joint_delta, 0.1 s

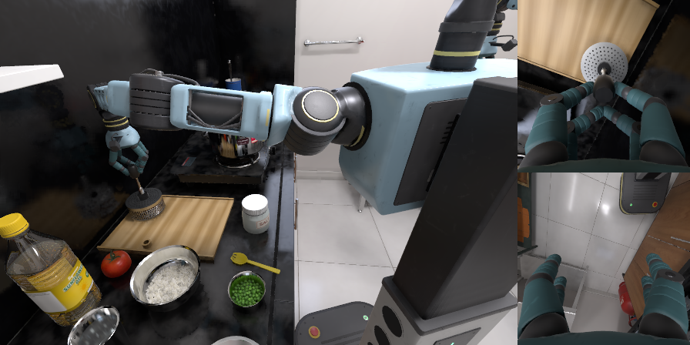R joints 24 126 -10 116 -53 91 105, 331 -403 337, 0 0 -100, 0 100 0, 112, tips 19 -66 131, 19 66 131, -19 66 131, -19 -66 131. L joints -51 106 34 51 -70 83 62, 408 664 170, 0 -1 -100, -3 100 -1, 20, tips 19 18 130, 19 -18 130, -19 -5 126, -19 5 126. Torso joints 733. Base. Camera -300 404 535, 83 -16 -54, -22 -97 -5

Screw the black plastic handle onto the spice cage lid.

R497501504499501500501500 L533475493552467503195485t500477489i500536478m500521485r500478484 B500500500
